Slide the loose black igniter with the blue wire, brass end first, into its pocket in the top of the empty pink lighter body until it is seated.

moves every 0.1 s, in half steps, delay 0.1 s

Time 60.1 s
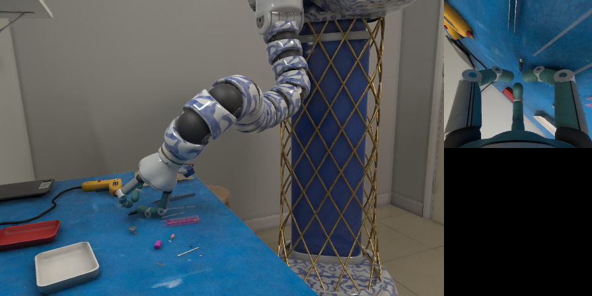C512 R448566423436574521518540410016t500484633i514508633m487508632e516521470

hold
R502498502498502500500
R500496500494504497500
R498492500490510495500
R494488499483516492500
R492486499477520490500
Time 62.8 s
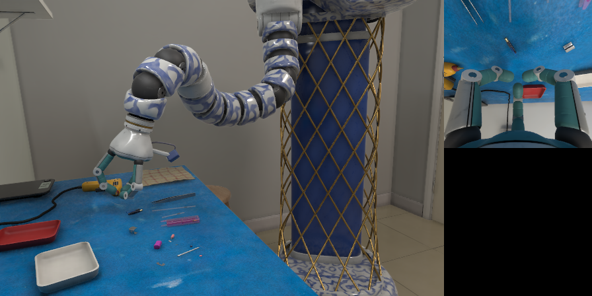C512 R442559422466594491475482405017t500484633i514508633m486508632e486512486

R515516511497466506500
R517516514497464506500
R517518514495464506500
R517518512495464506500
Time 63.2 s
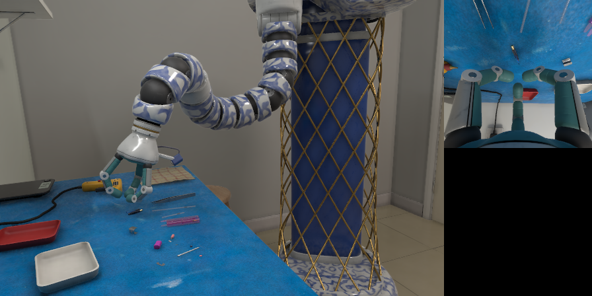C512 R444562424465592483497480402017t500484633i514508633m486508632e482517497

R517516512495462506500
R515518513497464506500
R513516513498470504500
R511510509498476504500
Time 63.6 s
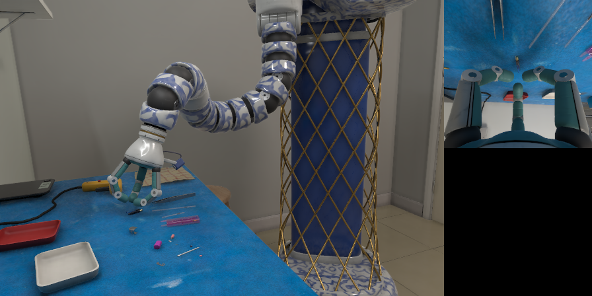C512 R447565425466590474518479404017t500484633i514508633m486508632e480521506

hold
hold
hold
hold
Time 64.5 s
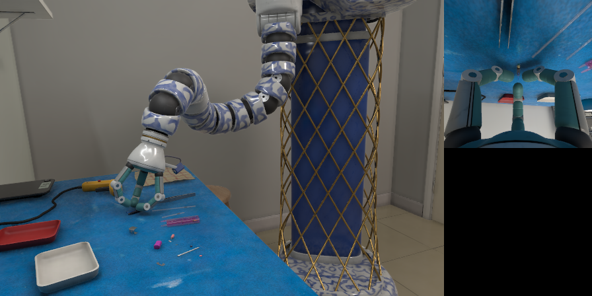C512 R447568425467590472523479405017t500484633i514508633m486508632e480523508

R502510500
hold
hold
hold
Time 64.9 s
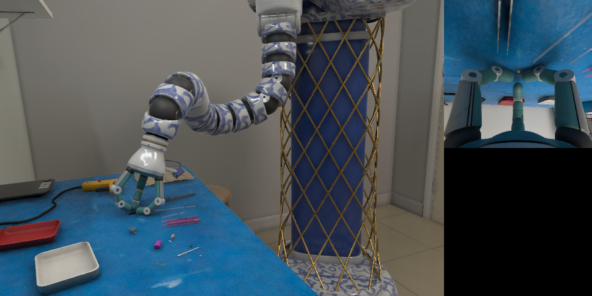C512 R447570425467590472523479405016t500484632i514508632m486508632e480524508

Rt500505500i496498500m504498500
hold
Rt500505500i496498500m504498500
Rt500504500i496497500m504497500
Rt500504500i496497500m504497500
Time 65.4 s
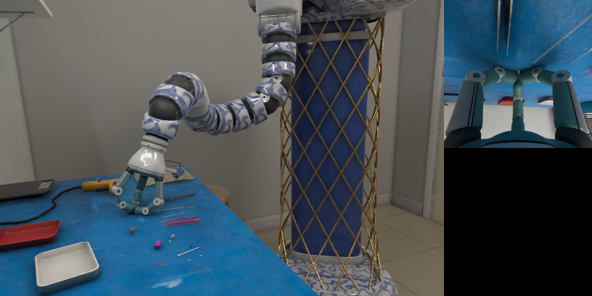C512 R447570425467590472523479405007t500489632i510506632m490506633e480525508

Rt500499500i500499500m501500500
R502498502t500502498i497498497m502499498
hold
hold
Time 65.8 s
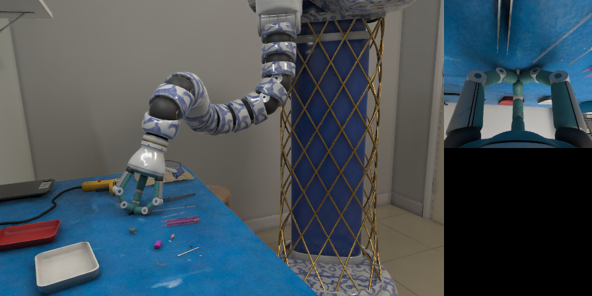C512 R447570425467590472523479405004t500490633i509506633m492504632e480525508

Ri498498498
Ri498497498
Rm500500501
R502494500
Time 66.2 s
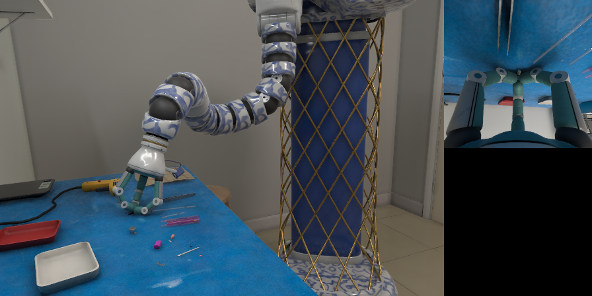C512 R447570425467590472523479405004t500490632i509506633m493504631e480525508

R502488500
R502482500
R502478502
R502476502m501500499
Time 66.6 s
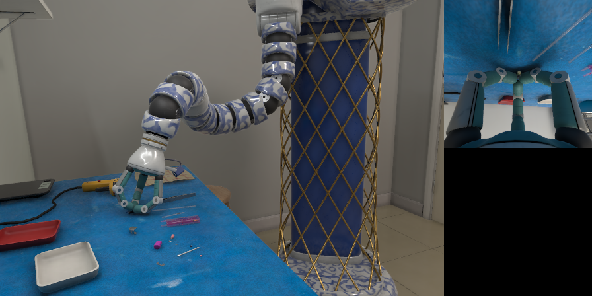C512 R447569425467590472523478405004t500490632i509506633m493504632e480524508

R502478502
R502482500
R502488500
hold
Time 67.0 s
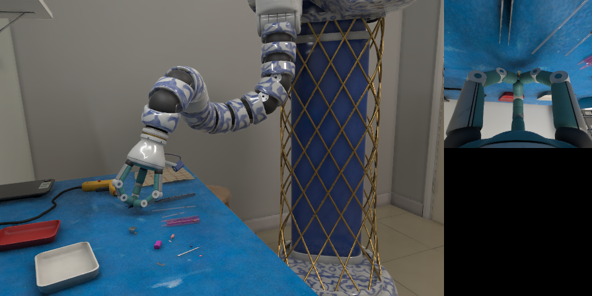C512 R447566425467590472523478405004t500490632i509506633m493504631e479522507

hold
hold
R502498500506502505500
R504498498513502509500
R509498495523500514500
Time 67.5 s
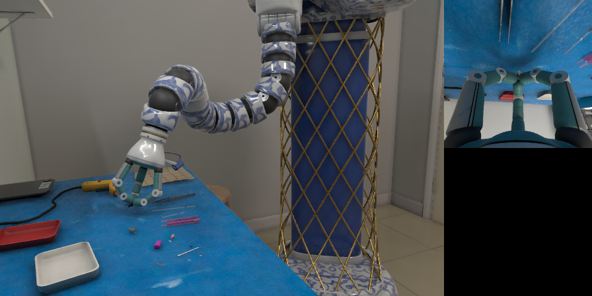C512 R447565425467590472523479405004t500490632i509506633m493504631e479522507

R511498493530500519500
R511496491536500521500
R509498493538502522500
R509498495538502522500e577498407
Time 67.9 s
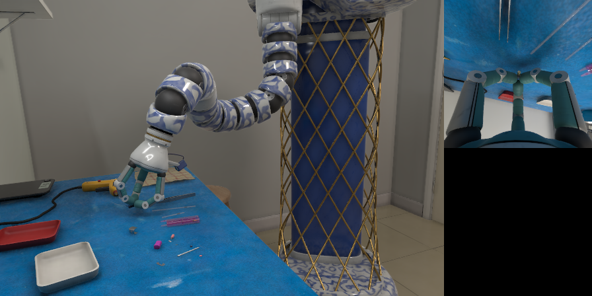C512 R448566424457590489524499403004t500490632i509506633m493504631e489519493

R511498493538502524500e589508408
R508500497534502521500
R508504497530502519500
R506500503521502512500
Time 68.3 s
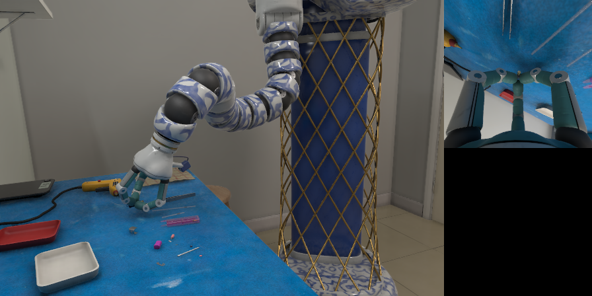C512 R448566424447584507522521405004t500490632i509506633m493504631e502519480

hold
hold
Ri499497499
R502498500t500501500i500499500
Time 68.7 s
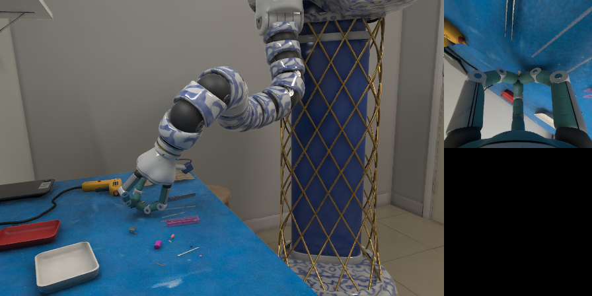C512 R449566424444582513520529406004t500490632i509506633m493504631e506519477

Rt500499500i501500500m499500500
Rt500497500i502502500m497502500
Rt500495500i504503500m495503500
Rt500495500i504502500m495503501
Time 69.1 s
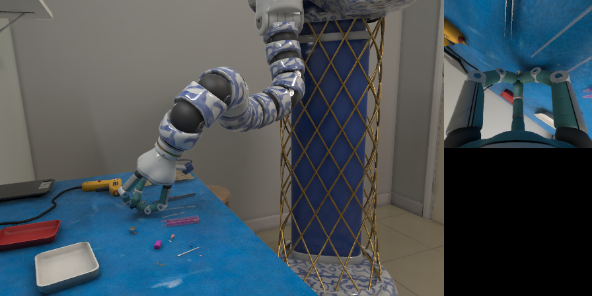C512 R449566424443581513520529406005t500489633i510506633m492505631e506519477

Rm496502501
Rm497501501
hold
hold
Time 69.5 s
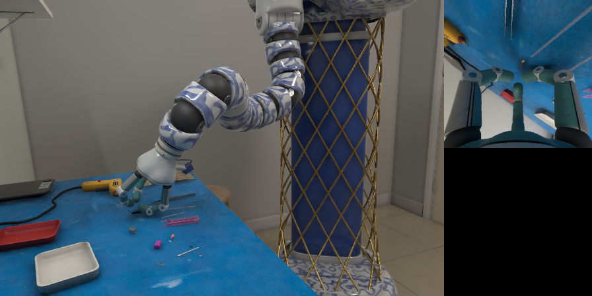C512 R449566424443581513520529406016t500484633i514508633m487508632e506519477

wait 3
R500494502496502498500
R496492502490504495500
R492486501483508488500
R488484501477510484500
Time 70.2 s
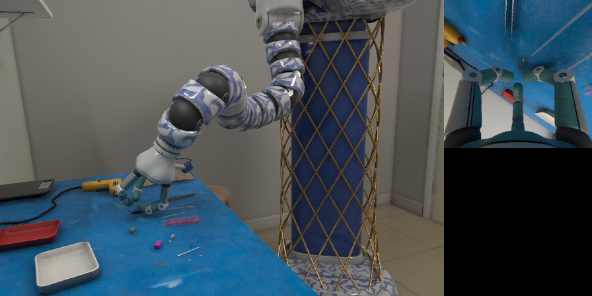C512 R448565424445583511520526405016t500484633i514509633m486508632e505519478

R486482501472512479500
R484482500470514479500
R484480500470514479500
R486482501470514479500
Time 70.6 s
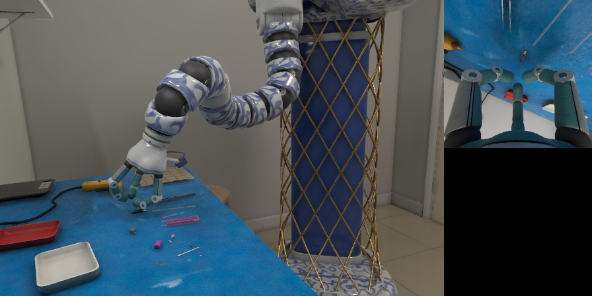C512 R446563423455589501514509401016t500484633i514509633m486508632e495516483

R484482502470514479500
R484482502470514479500
R488482503474512481500
R492486501479508484500
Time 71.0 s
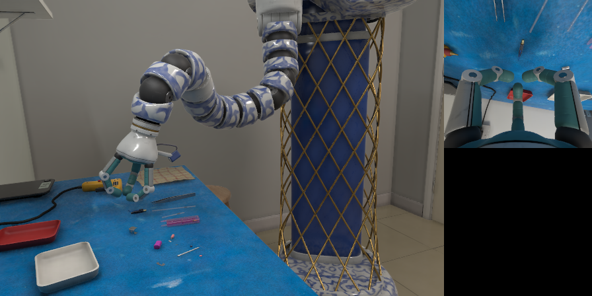C512 R443560423465593489506490401016t500484633i514509633m486508632e485515490

R494490501487506491500
hold
hold
R502498502
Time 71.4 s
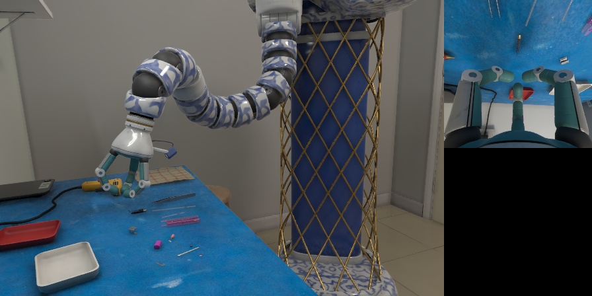C512 R442559423470594483502483401016t500484633i514509633m486508632e480514494

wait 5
R504498500
hold
hold
hold
R510504501500502502500
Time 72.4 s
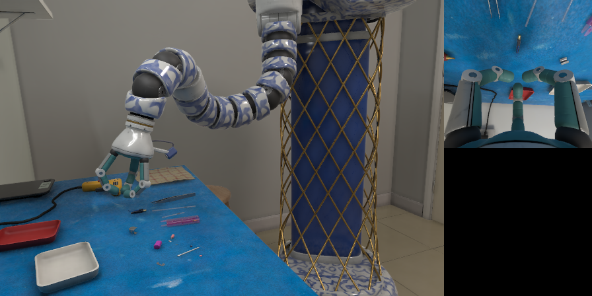C512 R443559423470594483502483402016t500484633i514509633m486508632e480515494

R518512502498506504500
R530524503497512506500
R538532504495516508500
R538530504495514508500
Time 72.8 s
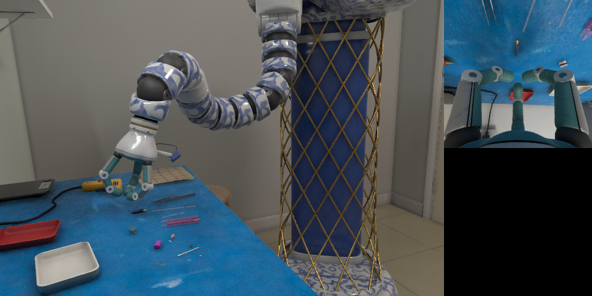C512 R445561423468593483499482402016t500484633i514509633m486508632e482517495

R530522501495512508500
R520514502
R510506501
hold
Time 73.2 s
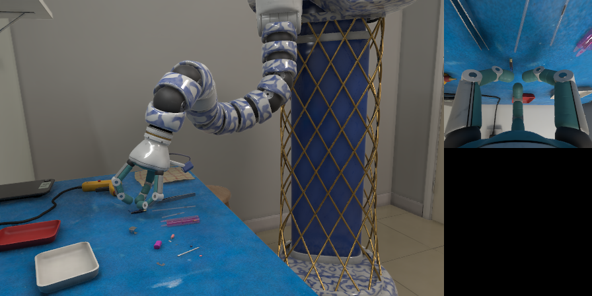C512 R450566423463591484492480402016t500484633i514509633m486508632e486521496

hold
R500504500500504500500
R500512502500508500500
R500514502
R500512502
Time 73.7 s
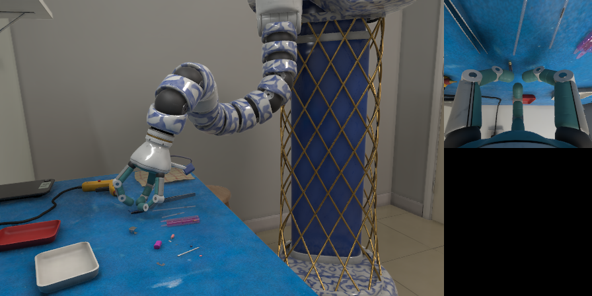C512 R450567423463591485490480403016t500484633i514509633m486508632e487523495

R500506502
R502504500
R502502500
hold
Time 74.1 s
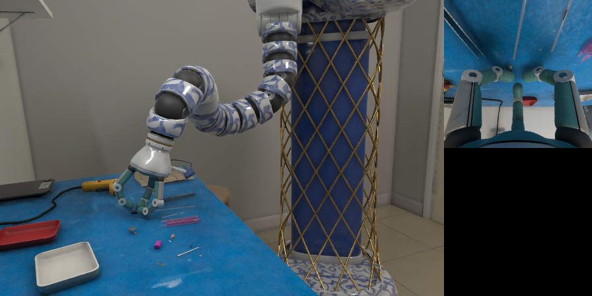C512 R449568423462591485489480403016t500484632i514509633m486508632e487523495

hold
Rt500498502
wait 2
R502500504
R499498506t500498503
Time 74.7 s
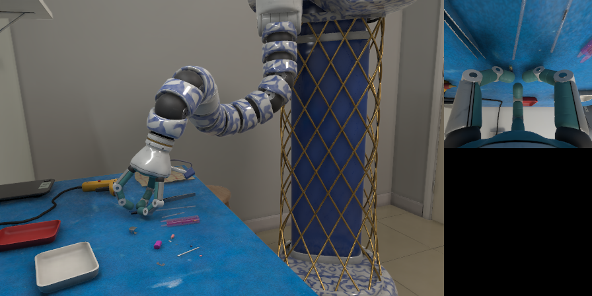C512 R449569423462591485489480403015t500485632i514509633m486508632e487523495

Rt500497503
R499498508
R499500508
R499500510
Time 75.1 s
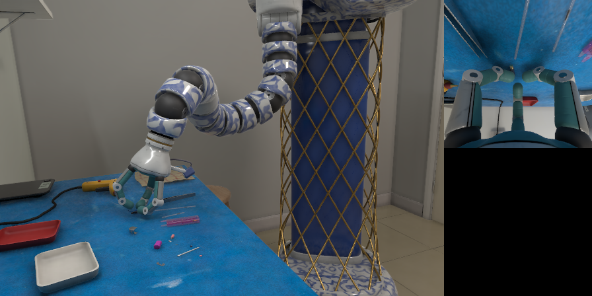C512 R449568424462591485489480403016t500484633i514509633m486508632e486523496

R499500508t500497502
R499500508
R499498508t500501499
R499498508
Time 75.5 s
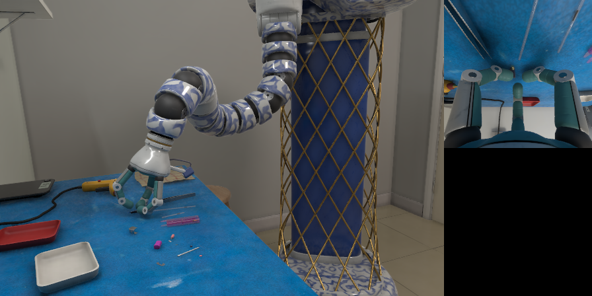C512 R449569425462591485489480403017t500482634i514509633m486508632e486524498

R499492508
R497486508t500501499
R495484506502500496500
R492488503503500494500
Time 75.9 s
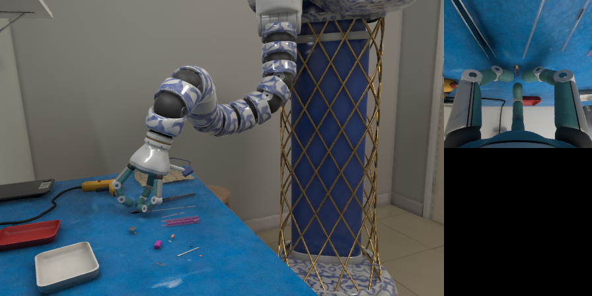C512 R448568426462591485489480403016t500484633i514509633m486508632e485523498

R490490503505500490500
R488492503505500490500
R492494503
hold
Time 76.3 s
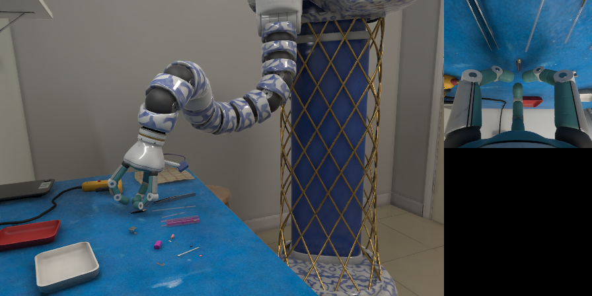C512 R446567427468594488488483402016t500484633i514509633m486508632e483520496

hold
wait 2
R500504498500496500500
R501510494500492500500
R503516494500492500500
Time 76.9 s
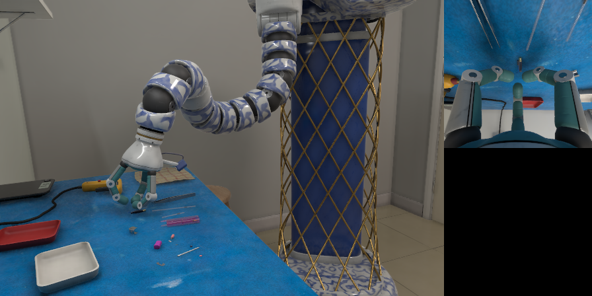C512 R446567427468594488488483402016t500484633i514509633m486508632e483520496

R502516496
R502512500
R502508500
hold
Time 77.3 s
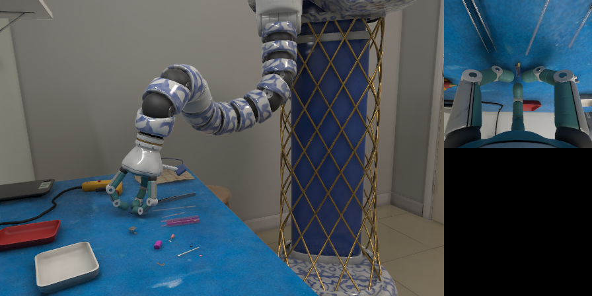C512 R446570426469594487491483402016t500484633i514509633m486508632e483522496

hold
R502498502
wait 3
Rt500505500i496497500m504498500
hold
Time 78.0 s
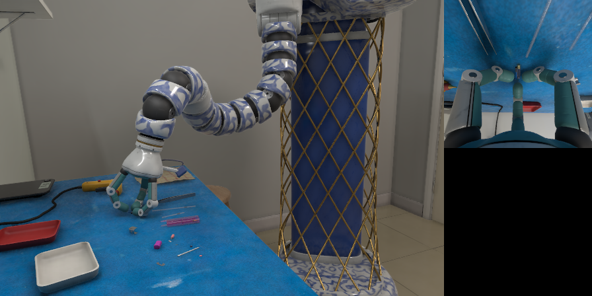C512 R446570426469594487491483402016t500484633i513508633m486508632e483523496

Rt500505500i496497500m504498500
Rt500504500i496497500m504498500
R502498500t500505500i495497500m504498500
Rt500499500i500500499m504498500
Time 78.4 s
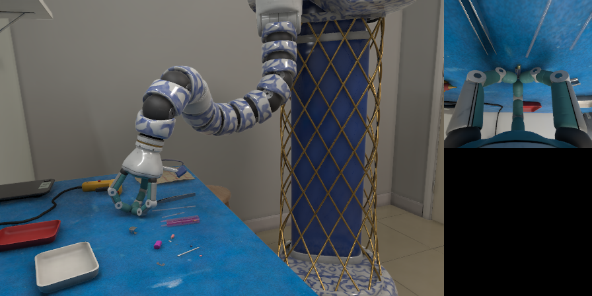C512 R446570426469594487491483402006t500489633i510506633m491505633e483523496

Rt500499499m504497500
Rt500503498i496497497m502499499
Rt500504498m501499498
R502498502i495497498
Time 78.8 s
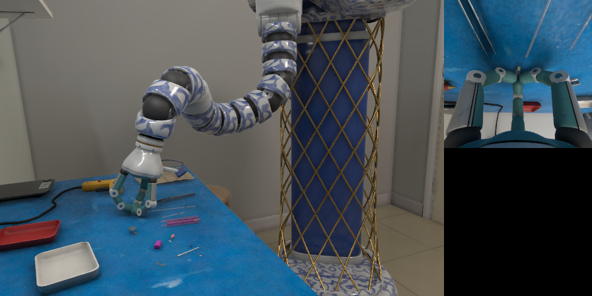C512 R446571426469594487491483402003t500489633i509506633m495503632e483523496

Ri496496497
Rm501500499
hold
R502492500
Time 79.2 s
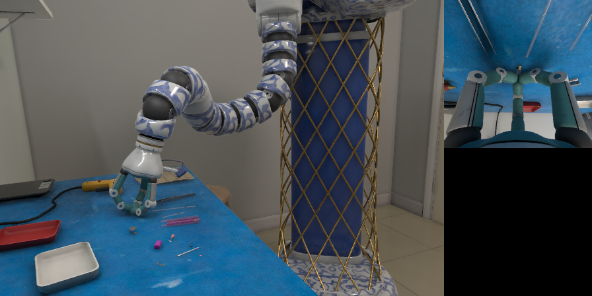C512 R446571426469594487491483402002t500490633i508506633m494503632e483523496

R502486500
R502478500
R502476502
R502476502
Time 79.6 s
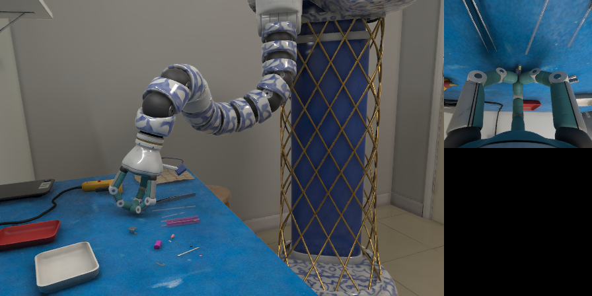C512 R446568426468594487491483402002t500490633i508506633m494503632e483521496

R502478502
hold
hold
R502496500
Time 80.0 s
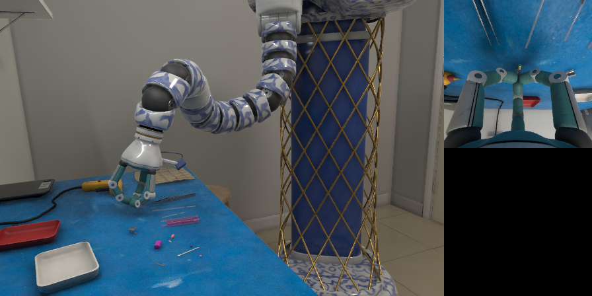C512 R446566426468594487491483402002t500490633i508506633m494503632e482520496

hold
hold
R509484487
R519472472498504502500
R531472447498508504500
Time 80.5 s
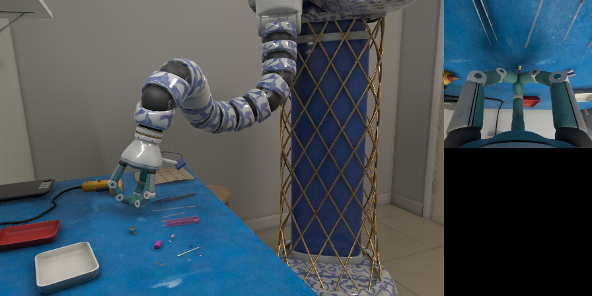C512 R446565425469594487491483402002t500490633i508506633m494503632e483520495

R541484429500512504500
R548502418499512506500
R548516418499512506500
R541530429497510506500
